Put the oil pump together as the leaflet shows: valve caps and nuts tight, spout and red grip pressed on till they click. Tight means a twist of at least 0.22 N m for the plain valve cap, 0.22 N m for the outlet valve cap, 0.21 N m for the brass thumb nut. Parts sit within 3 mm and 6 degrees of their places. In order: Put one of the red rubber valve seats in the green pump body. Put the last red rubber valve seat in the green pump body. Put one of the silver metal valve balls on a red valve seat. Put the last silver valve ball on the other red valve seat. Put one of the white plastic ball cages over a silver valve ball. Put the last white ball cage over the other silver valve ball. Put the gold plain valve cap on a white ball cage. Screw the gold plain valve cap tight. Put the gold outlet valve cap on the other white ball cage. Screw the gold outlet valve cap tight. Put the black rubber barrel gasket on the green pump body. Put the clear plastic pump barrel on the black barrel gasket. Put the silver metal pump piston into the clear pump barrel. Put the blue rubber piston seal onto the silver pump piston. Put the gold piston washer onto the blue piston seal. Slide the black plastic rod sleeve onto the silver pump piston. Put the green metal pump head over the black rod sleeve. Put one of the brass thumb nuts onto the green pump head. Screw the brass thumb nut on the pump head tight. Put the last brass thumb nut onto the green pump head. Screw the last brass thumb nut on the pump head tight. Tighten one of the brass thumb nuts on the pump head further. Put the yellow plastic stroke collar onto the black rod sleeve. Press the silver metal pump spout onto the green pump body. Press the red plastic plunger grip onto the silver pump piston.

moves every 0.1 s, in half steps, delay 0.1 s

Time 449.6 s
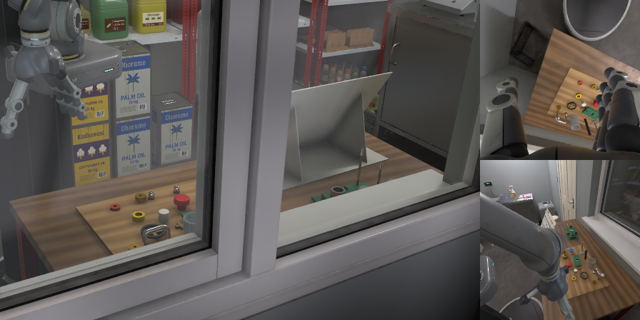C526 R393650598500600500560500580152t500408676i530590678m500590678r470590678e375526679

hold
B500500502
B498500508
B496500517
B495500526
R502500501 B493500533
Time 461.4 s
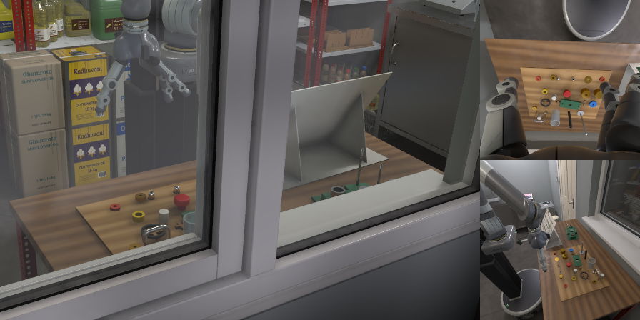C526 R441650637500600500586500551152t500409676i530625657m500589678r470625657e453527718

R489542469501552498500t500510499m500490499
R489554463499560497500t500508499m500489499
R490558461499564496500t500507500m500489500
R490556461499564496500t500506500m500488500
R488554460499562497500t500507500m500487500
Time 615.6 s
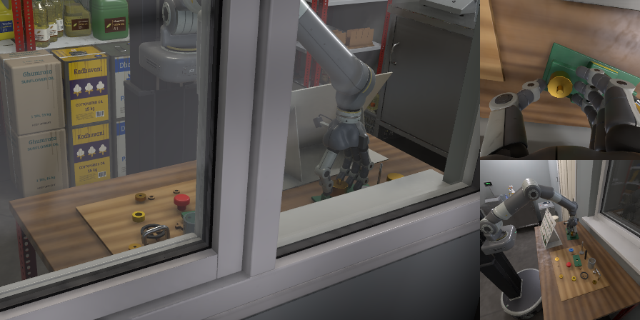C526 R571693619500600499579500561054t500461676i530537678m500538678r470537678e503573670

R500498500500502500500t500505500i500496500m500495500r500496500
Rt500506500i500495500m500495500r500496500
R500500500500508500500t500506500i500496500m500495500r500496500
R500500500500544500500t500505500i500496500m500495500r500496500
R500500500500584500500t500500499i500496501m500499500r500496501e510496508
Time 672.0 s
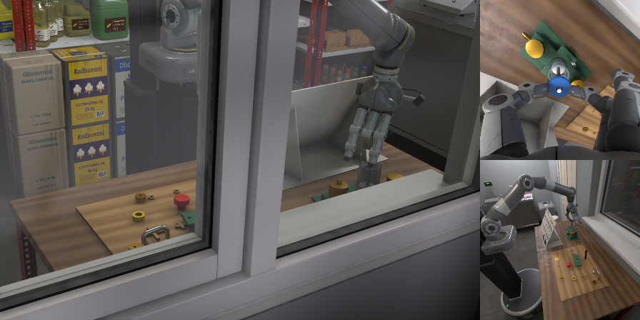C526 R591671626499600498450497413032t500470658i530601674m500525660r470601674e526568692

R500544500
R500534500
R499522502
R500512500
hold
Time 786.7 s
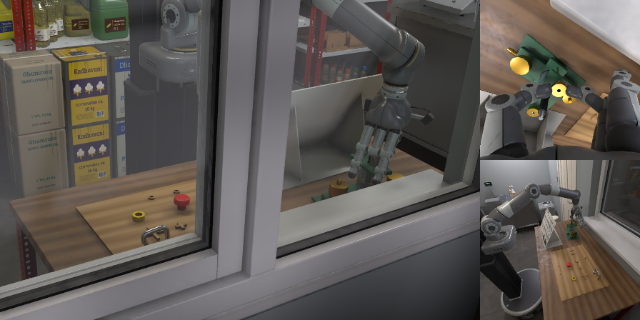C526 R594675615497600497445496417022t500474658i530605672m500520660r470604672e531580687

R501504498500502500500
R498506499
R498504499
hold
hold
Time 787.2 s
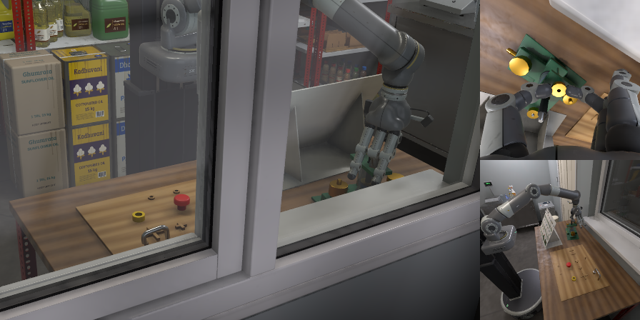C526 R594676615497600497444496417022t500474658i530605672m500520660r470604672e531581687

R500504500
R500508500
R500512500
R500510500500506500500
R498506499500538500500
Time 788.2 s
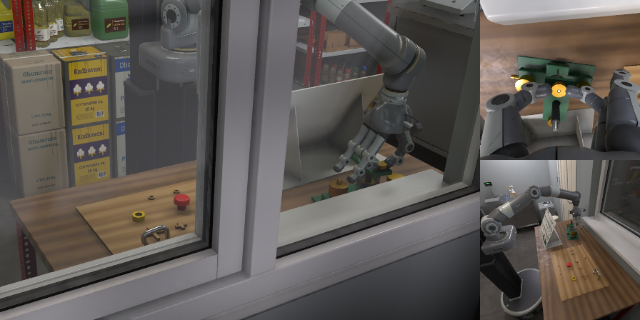C526 R594678616496600499404496474022t500474658i530605672m500519660r470604672e534585689

R500502500500588500500
R499502502500582500500e504506501
R500502500500550500500
R500500500500516500500
R500500500500502500500
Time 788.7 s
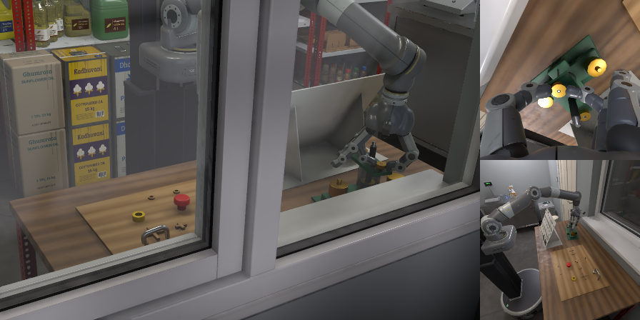C526 R594678616497600502408496538022t500474658i530605672m500519660r470604672e536587689

hold
R500502500500502500500t500502500i500505497m500496498r500505497
R501500498500520500500t500501500i500502499m500498500r500502499
R501500498499530497500t500499500i500500501m500501500r500500501
R501500498499490497500t500498500i500498501m500502500r500498501
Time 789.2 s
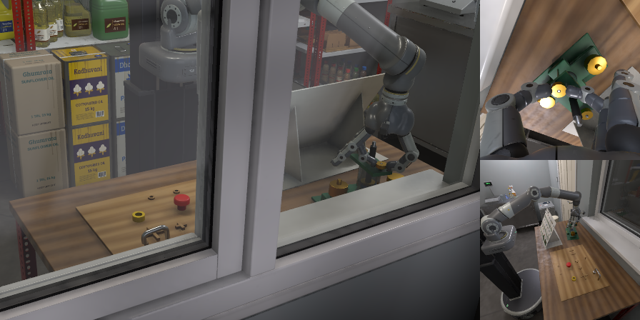C526 R594678616497600502410496544022t500474658i530607671m500520660r470606671e536587689

R500500500499438497500t500496500m500503500
R501500498499414497500
R501498498499410497500i500503498m500503500r500503498
R500498500501410498500t500501500
R500498500501412498500t500501500i500508495r500508495
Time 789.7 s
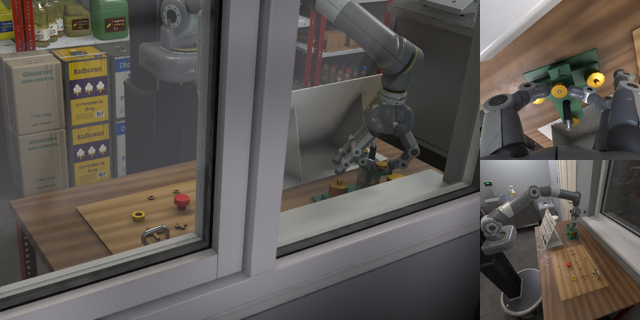C526 R595678616499600500401499486030t500471658i530606672m500524660r470605672e533583688

R500498500501412498500i500512491r500513491
R500498500501418498500t500501500i500512491r500512491
R500500500500450500500i500506495r500511491
R500500500500484500500i500505496r500505496
R500500500500498500500i500505496r500505496
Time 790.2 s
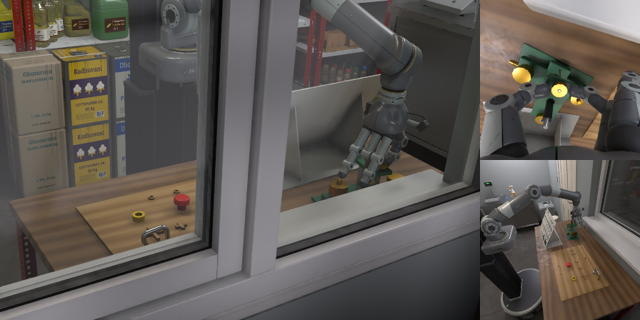C526 R595678616500600500430500429029t500472658i530616665m500525660r470619662e530582686

Rr500505496
R498500499500498500500t500504500i500508493m500496500r500504496
R500500500500480500500t500505500m500495500
R500500500500470500500t500505500m500495500
R498500499500512500500t500499500m500499500
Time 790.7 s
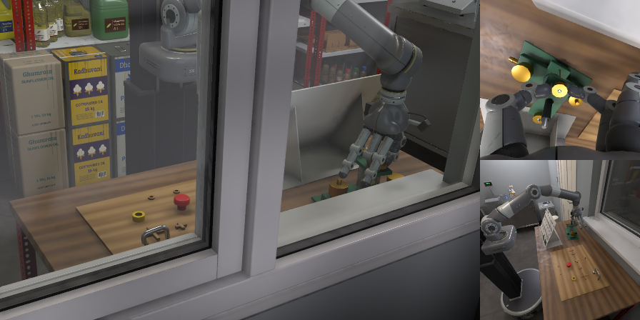C526 R595678616500600500438500422024t500475658i530622659m500522660r470624657e530582685

R498500499500564500500t500502498i500501499m500495497r500498502
R500500500500586500500t500506496i500497502m500490494r500493506
R500500500500590500500t500509495i500493506m500486493
R500498500500588500500t500508496i500492507m500487494r500492506
R500498500500588500500t500509496i500494505m500487494r500492506
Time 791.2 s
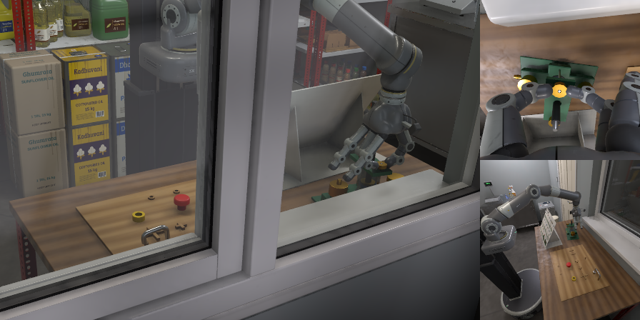C526 R595678616500600500406500466021t500476657i530617664m500520659r470619661e532583688

R500498500500588500500i500495504m500487494r500492506
R501498498500582500500i500496503r500492505
R501498498500550500500r500492505
Rt500508497i500498501m500486494r500492505
R500498500500502500500r500492505
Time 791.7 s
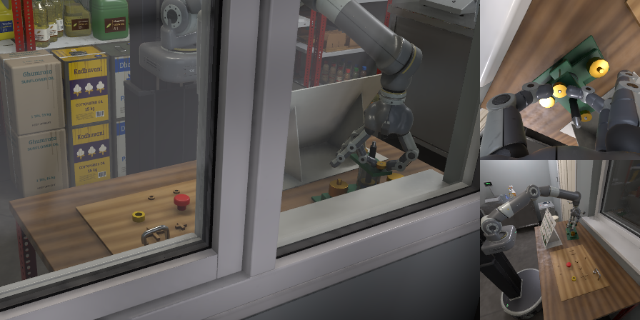C526 R595678616500600500408500538021t500476657i530609669m500520659r470607670e535584690

Rr500492505
Ri500497502r500494503
R501498498500502500500t500506497m500489495r500498501
R501498498500520500500t500502499i500499501m500496499r500502499
R500498500498530499500t500499500i500502499m500501500r500504498
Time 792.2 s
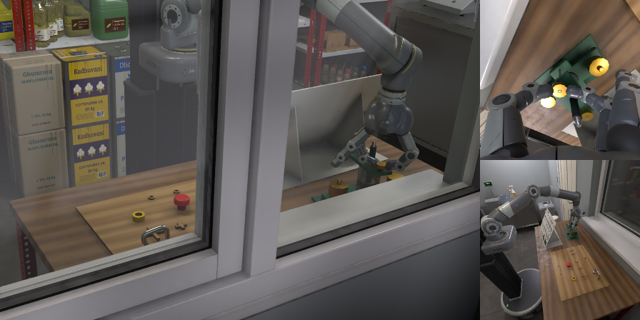C526 R595678616500600500409500541021t500476657i530606672m500521660r470598675e536584691

R500500500498488499500t500498500m500502500
R500500500500436500500t500496500m500502500
R498500499502414501500
R500500500500412500500t500498500i500501499m500501499
R500500500500412500500
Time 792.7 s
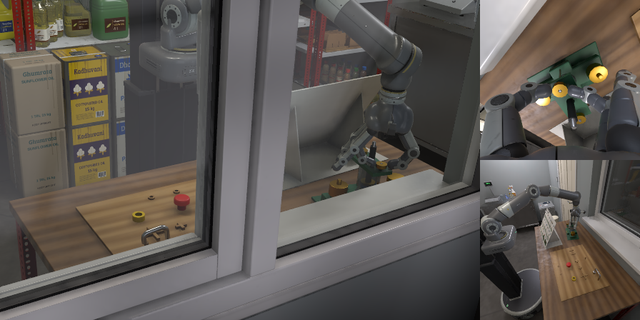C526 R595678616500600500401500512027t500473658i530608670m500524660r470601674e534583690

R500500500500410500500i500504497m500501500r500504497
R498500499500410500500i500507495m500501500r500508495
R500500500500418500500i500509494r500515491
R499500502500450500500i500515488r500515490
Rr500513490
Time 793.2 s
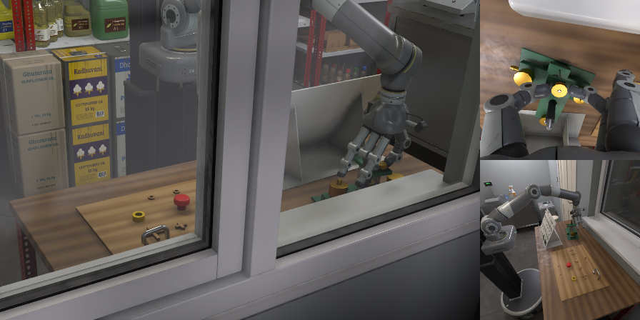C526 R595678615500600500425500434029t500472658i530609669m500525660r470609669e531582686

Ri500510492r500508493
Ri500508494r500506495
R500500500500498500500t500504500i500507493m500496500r500504497
R500500500500480500500t500505500m500495500r500502498
R500500500500470500500
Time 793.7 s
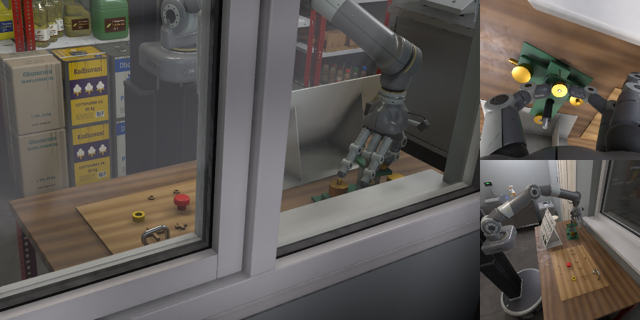C526 R595678616500600500431500428028t500473658i530621660m500524660r470624657e531582686

R498498499500512500500t500500499m500498499
R498500499500562500500t500503498i500502498m500493496r500499500e502500501
R500500500500586500500t500507496i500498501m500487493r500497502
R500500500500590500500t500508496i500495504m500487493r500494504
R500500500500588500500t500509497i500494504m500487495r500495504
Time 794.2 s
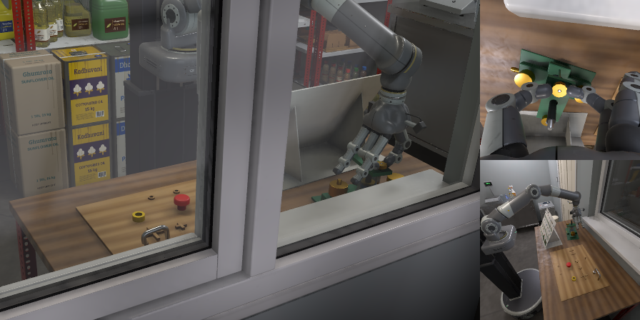C526 R595678616500600500413500450022t500475657i530617663m500520659r470617664e531582686

R500498500500588500500i500496503r500497502
R500498500500590500500i500498501r500499501
R501500498500582500500m500487494r500498501
R501500498500550500500i500501499r500497502
hold
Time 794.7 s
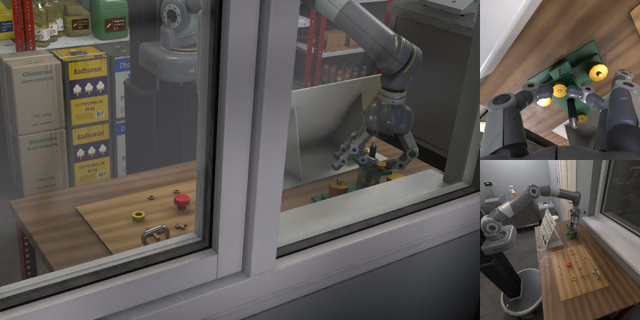C526 R595678616500600500407500536020t500477657i530605672m500520659r470609670e535584690

R500500500500502500500r500497502
hold
hold
R501500498500520500500t500506497i500503498m500490495
R501500498500532500500t500502499i500501499m500496499r500501500
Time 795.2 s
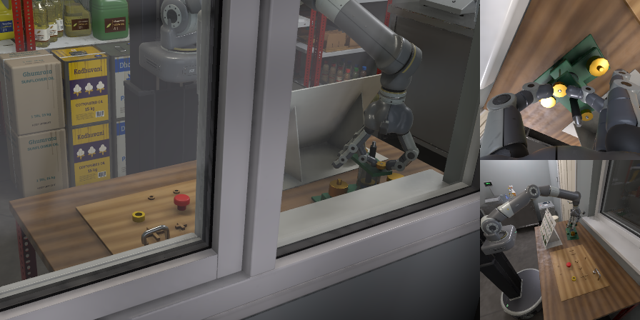C526 R595678616500600500409500541020t500477657i530604673m500520659r470606672e535584690

R501500498500488500500t500499500i500501500m500501500
R500500500500436500500t500498500m500502500
R500500500500414500500t500496500m500502500
R500500500500410500500i500501499
R500500500500412500500i500502499m500501500r500503498
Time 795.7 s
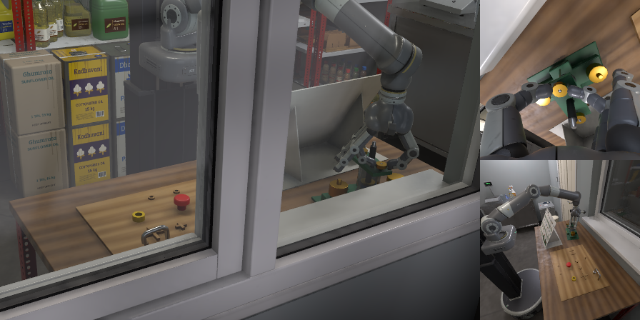C526 R595678616500600500400500503026t500474657i530604673m500524660r470605672e533583688

R498500499500412500500i500501500
R500500500500410500500i500508495r500509494
R500500500500418500500i500511493m500501500
R500500500500450500500i500513490r500515488
Ri500511492r500511491
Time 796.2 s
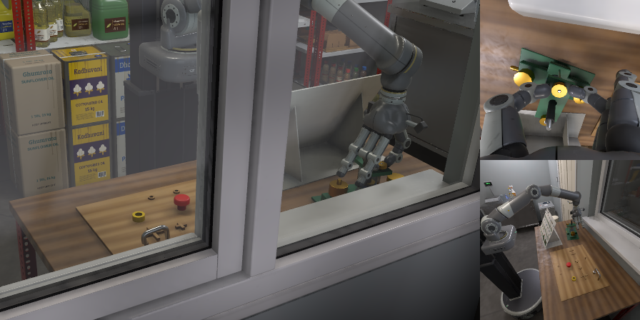C526 R595678615500600500428500431029t500472657i530613667m500525660r470612668e530582686

Ri500509493
Ri500505496r500507494
R499500502500496500500t500504501i500506495m500496500r500508493
R499500502500480500500t500505501m500495500
R500500500500472500500m500495500
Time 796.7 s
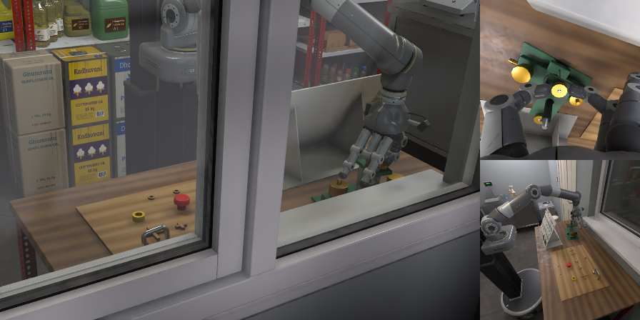C526 R595678616500600500432500426027t500474658i530623659m500523660r470620661e530582686

R498500499500512500500t500500499m500498499
R498500499500562500500t500503497i500498501m500493496r500500499
R500500500500584500500t500507495i500494505m500488493r500496503
R500500500501590498500t500509496i500491507m500487493r500493506
R500498500501590498500i500493506m500487494r500494505
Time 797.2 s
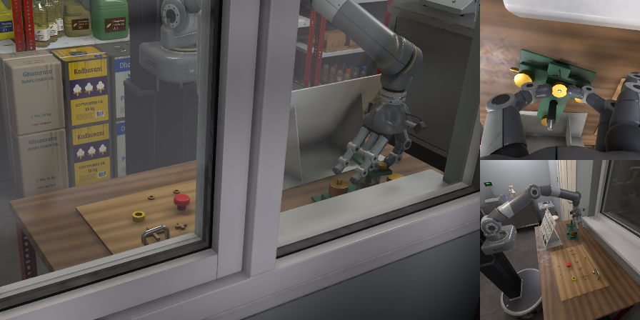C526 R595678616500600500409500458022t500475657i530617664m500521659r470616664e532582688

R500498500500588500500t500508497i500495504r500495503
R500498500500588500500t500509496i500497502m500487494r500495503
R500498500500582500500r500497502
R500498500500550500500i500498501
R500498500500518500500
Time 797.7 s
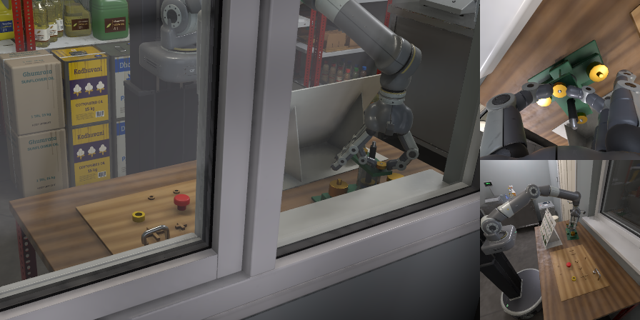C526 R595678616500600500405500531021t500476657i530608670m500521659r470605672e535583690

hold
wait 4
R500496500
hold
hold
R500498500500520500500t500506497i500503498m500489495r500502499
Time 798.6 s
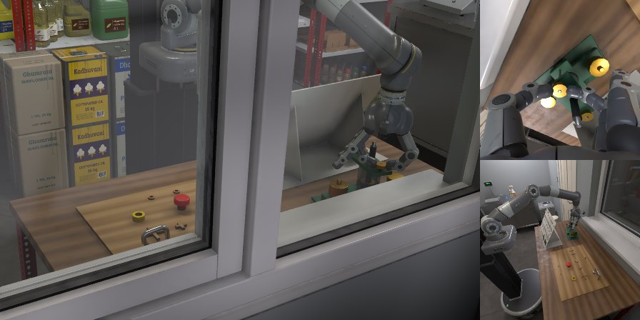C526 R595678616500600500408500538021t500476657i530603673m500521659r470606672e535583691

R500498500500532500500t500502499i500501499m500496499r500501500
R500498500500490500500t500499500i500501500m500501500
R500498500500438500500t500498500m500502500
R500498500499414502500t500497500m500502499
R500500500499410502500t500497500i500501499
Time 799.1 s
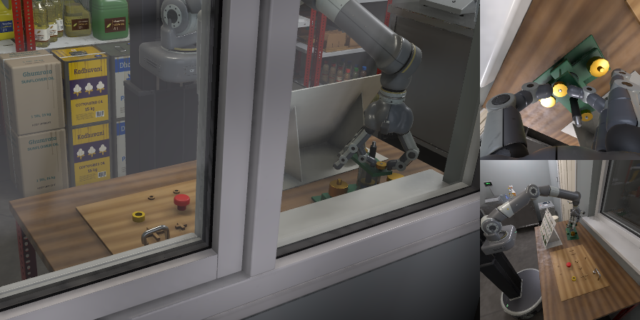C526 R595678616500600500402500521025t500475657i530603674m500523660r470605672e534583690

R500500500500410500500i500502499m500501500r500503498
R498500499500412500500t500499500i500503498m500501500
R498500499500412500500
R500502500500418500500i500508494r500508494
R500500500500450500500i500508495r500511492
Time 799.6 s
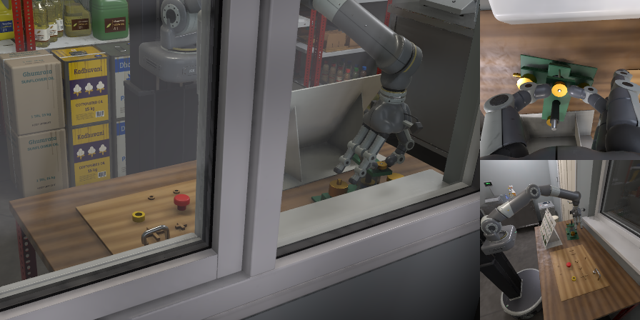C526 R595678616500600499420500440029t500473657i530603673m500525660r470606671e531582687

R499500502502484501500i500517488r500509493
R499500502502498501500i500511492r500515488
R500500500
Ri500505496
R500500500500498500500t500504500i500508493m500496500r500507494
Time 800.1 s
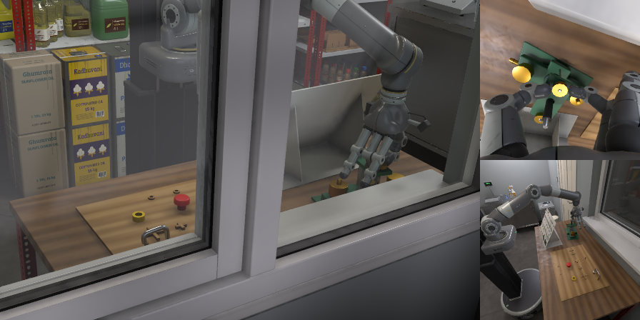C526 R595678616500600500430500429029t500473657i530616664m500525660r470619662e531582686

R500500500500480500500t500505500i500508493m500495500
R500500500500470500500
R498500499500512500500t500499500m500498499
R498500499500562500500t500503498i500499500m500493496r500498502
R500500500500586500500t500506496i500495504m500488493r500494505
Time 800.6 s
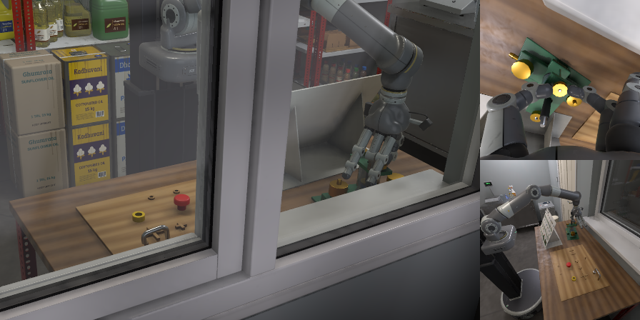C526 R595678616500600500429500430024t500475658i530623659m500522660r470624658e531582686

R500500500500590500500t500508496i500492506m500487494r500490508
R500500500500588500500t500508497i500493505m500488495e506502508
R502498501498588499500i500496503r500492506
R502498501500588500500t500508497i500499501r500492505
R500500500500582500500t500508497i500501499m500487495r500492505
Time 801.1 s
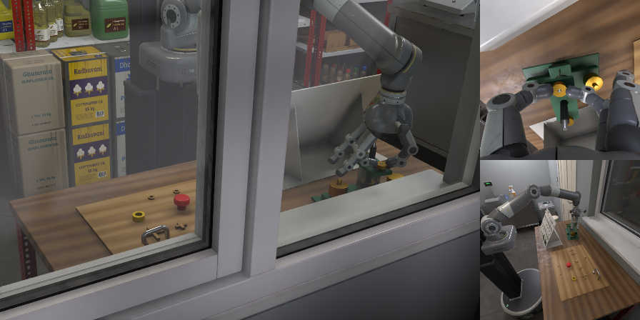C526 R595678616500600500400500508020t500477657i530608671m500520659r470613666e534583689

R500500500500552500500r500492505
R500500500t500508497r500492505
Ri500496502r500492505
Ri500494503r500494503
R500500500500502500500t500506498i500496502m500489496r500498501
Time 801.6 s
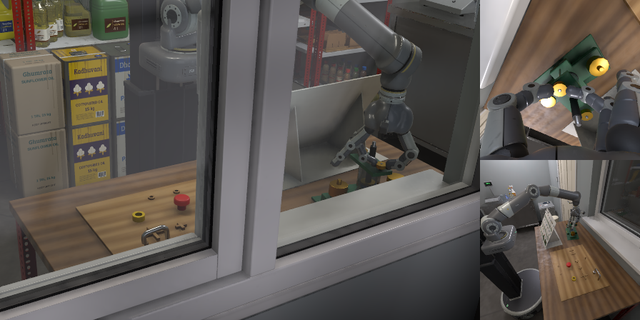C526 R595678616500600500408500538019t500477657i530606671m500520659r470601674e535583690

R500502500500520500500t500502499i500502499m500496499r500502499
R500502500500530500500t500499500i500505497m500501500r500504498
R500502500500490500500t500498500i500504498m500502500
R500502500500438500500t500497500m500503500
R500502500500414500500t500497500
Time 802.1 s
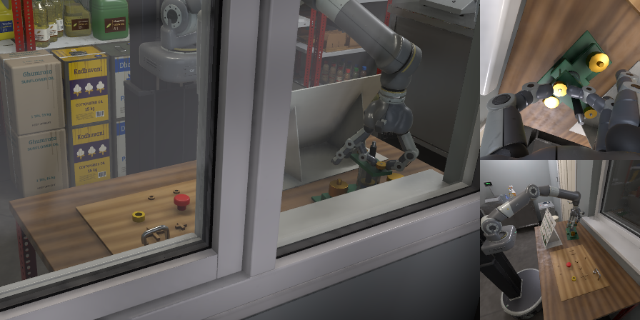C526 R595678616500600500407500537024t500476657i530608670m500523660r470602673e534583690

R501500498500410500500
R500500500500410500500m500501499
R498500499500412500500
R500498500500412500500i500508494m500501500r500511493
R500498500500418500500i500511491r500515490
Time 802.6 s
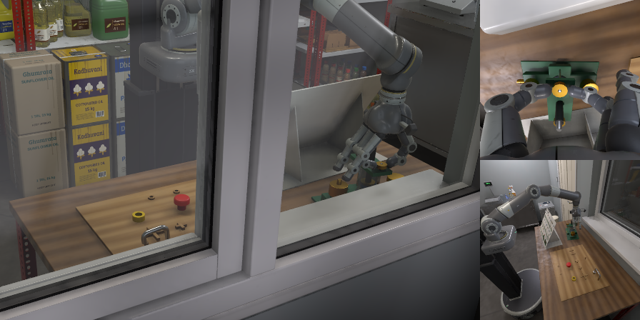C526 R595678616500600500411500454028t500473657i530608670m500525659r470603673e531582687

R500500500500448500500i500512491r500514490
Ri500510492r500512490
Rr500509493
Ri500503497
Ri500502498r500503497
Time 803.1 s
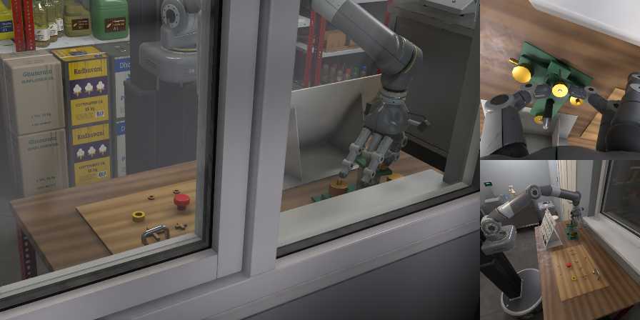C526 R595678616500600500430500428029t500473657i530623659m500525660r470623658e530582686

hold
Rr500501499
hold
R498502499
hold
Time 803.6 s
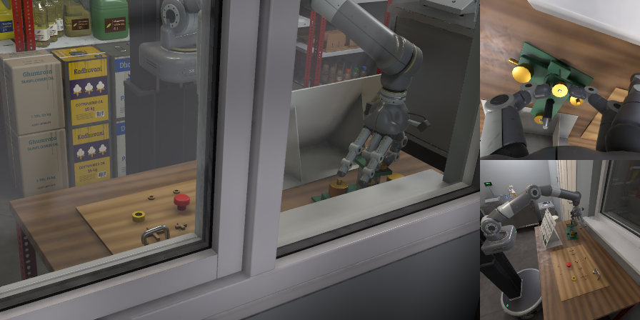C526 R595678616500600500430500429029t500473657i530624657m500525660r470625656e530582686

R500500500
hold
R500500500500488500500t500505501m500496501
R500500500500468500500
R500500500500488500500m500495500
R498500499500540500500t500499500m500499500
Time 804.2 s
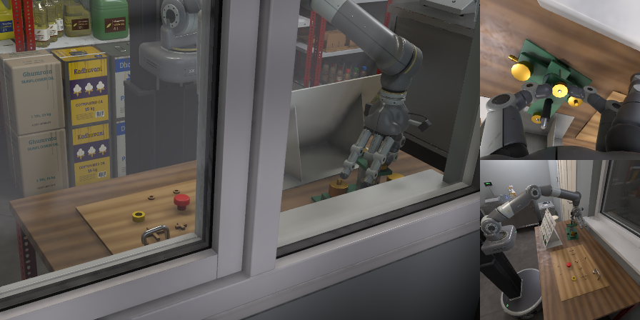C526 R595678616500600500439500420024t500476658i530624657m500523661r470625657e530582685

R498500499500578500500t500502498i500498502m500494497r500497502
R498500499500588500500t500506496i500493506m500489494r500493506
R500500500500588500500t500509495m500486492r500493506
R500498500500590500500i500492506r500492506
R500498500500590500500t500509496i500492506m500487494r500492506
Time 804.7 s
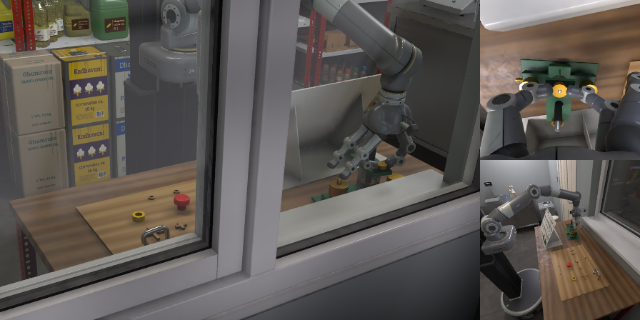C526 R595679616500600500404500474021t500476657i530619661m500520659r470620661e533583688

R500498500500588500500i500492506r500492506
R500498500500568500500i500492505r500492505
R500498500500532500500i500492505r500492505
Ri500492505m500486494r500492505
Ri500492505r500492505
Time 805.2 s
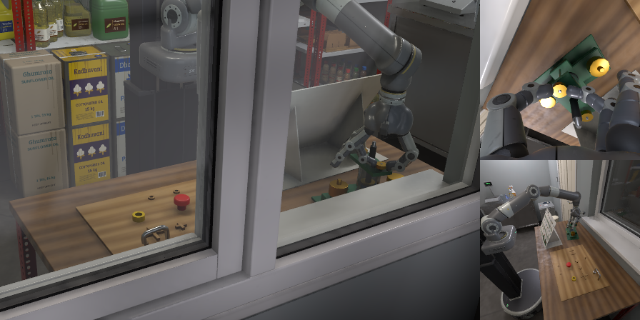C526 R595679616500600500408500539021t500477657i530607670m500521659r470607670e535584690

Ri500492504r500492504
R500498500500510500500t500504498i500498501m500493497r500498501
R500498500500530500500t500500499i500505497m500499500r500505497
R500498500500512500500t500498500m500501500
R500498500500460500500t500497500m500502500
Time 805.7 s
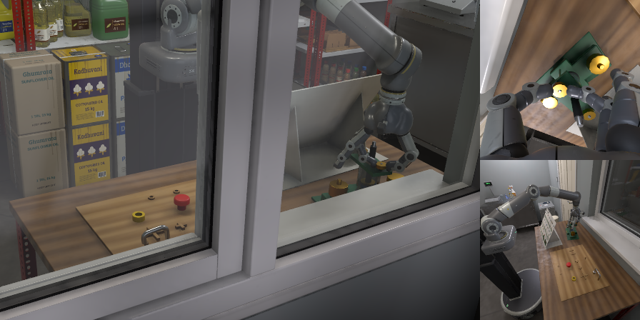C526 R595678616500600500413500549023t500476657i530602673m500522660r470602673e536584691

R500500500500424500500t500497500m500502499
R499500497500412500500m500502499
R500500500500410500500t500499500
R500500500500412500500
R498500499500412500500i500506497r500506497
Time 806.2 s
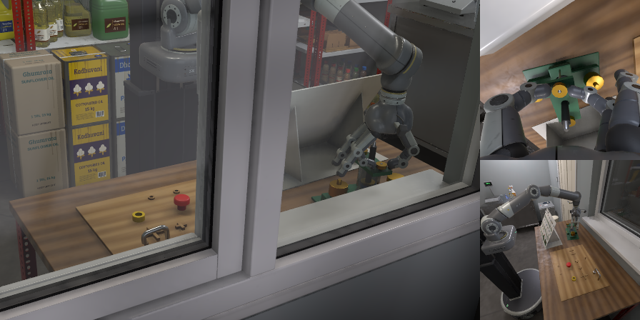C526 R595678616500600500403500478028t500473657i530605671m500524660r470605671e533583688

R500500500500412500500i500512492r500512492e480494483
R500500500500432500500i500514490r500514490
R498498499500468500500r500511491
Ri500508493r500508493
hold
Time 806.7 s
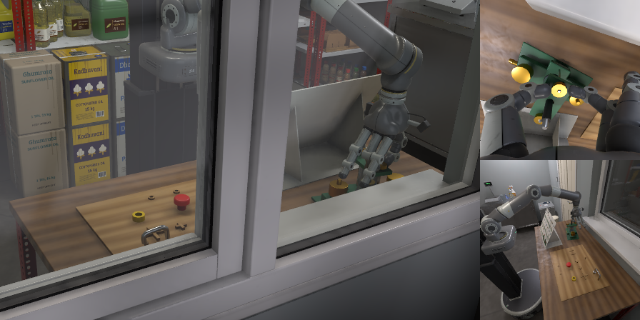C526 R595678616500600500430500428029t500473657i530620661m500525660r470620661e530582685

R500500500
R500500500501490498500t500505500i500503498m500496500r500502498
R500500500500470500500
R500500500500488500500m500496501
R500500500500540500500t500500499m500498499
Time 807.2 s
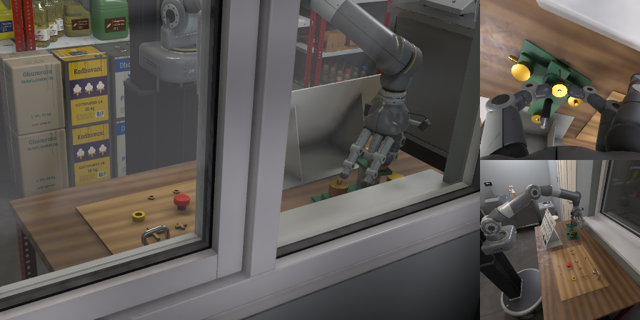C526 R595678616500600500439500421024t500475658i530625657m500523660r470624657e530582685

R498500499500576500500t500503498i500496503m500493497r500498503
R498502499500588500500t500507496i500493506m500488493r500495505
R500500500500590500500t500508496i500493506m500486493r500493506
R500500500500590500500t500509496i500492506r500492506
R500500500500588500500i500492506r500492506
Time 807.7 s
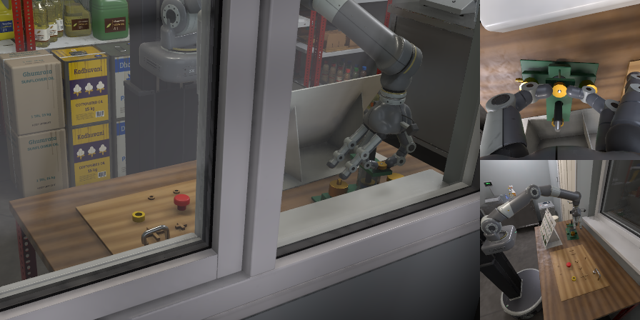C526 R595678615500600500402500482022t500475657i530618662m500521659r470619662e533583688

R499498502500588500500i500492506r500492506
R500498500500568500500i500492505m500487494r500492505
R500500500500532500500i500492505r500492505
Rt500508497i500492505r500492505
Rt500507497i500492505m500489495r500492505
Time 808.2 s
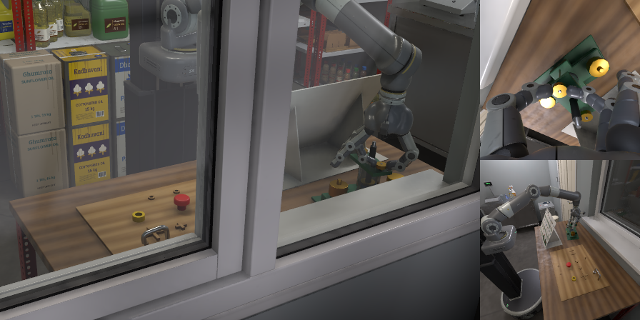C526 R595678616500600500408500539022t500476657i530606671m500521659r470607670e535584690

Rt500504499i500493504m500493498r500492505
R500498500500512500500t500502499i500499500m500496499r500498501
R500500500500532500500t500500499i500504497m500499500r500505497
R500500500500512500500t500499499m500501499
R500500500500460500500t500498500i500504498m500502499
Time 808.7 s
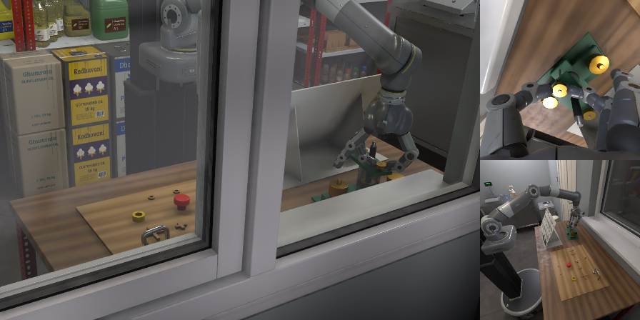C526 R595678616500600500413500550024t500475657i530602673m500522660r470603672e535584690

R500500500500422500500t500498500
R500500500500410500500
R500500500500410500500i500503498r500504498
R498500499500412500500i500511493m500501501r500511493
R500500500500412500500i500512492r500511492
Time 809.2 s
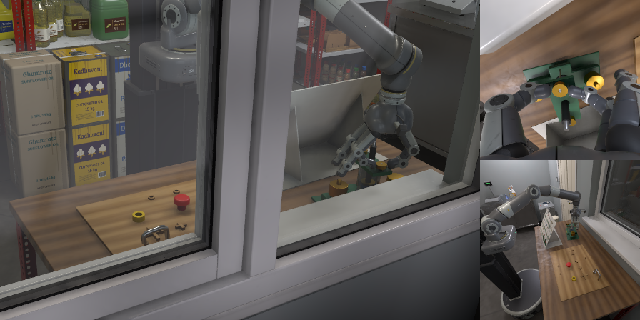C526 R595678616500600500402500478028t500473657i530606671m500524659r470608669e532583687

R500500500500412500500i500510493r500508494
R500500500500432500500t500500501i500507494r500507494
R500500500500468500500i500507494r500506495
Rr500506495
Ri500504496
